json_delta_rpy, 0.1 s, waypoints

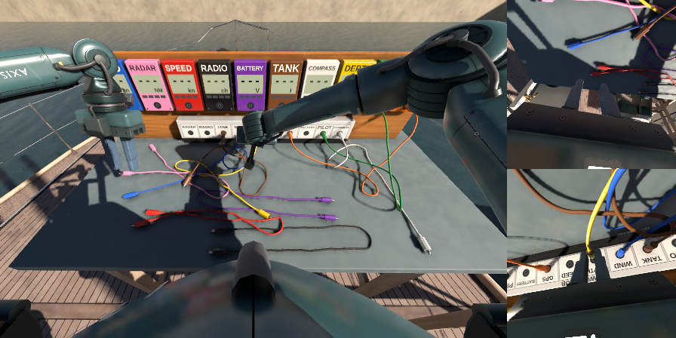R 612 -10 60, 71 -1 -70, 1 100 0, 13. L 414 298 141, -34 4 -94, -12 -99 0, 31. Base. Head 0 46. Camera 110 0 439, 70 0 -72, 0 -100 0

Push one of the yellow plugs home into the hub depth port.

{"right": {"position": {"x": 2.0, "y": -0.5, "z": -0.5}, "rotation": {"roll": 0.2, "pitch": 0.0, "yaw": 0.1}, "grip": 0.00}, "left": {"position": {"x": -0.3, "y": 0.3, "z": 0.9}}, "base": {"forward": 0.0, "left": 0.6, "turn_left": 0.0}, "head": {"pan": -0.7, "tilt": -0.4}}
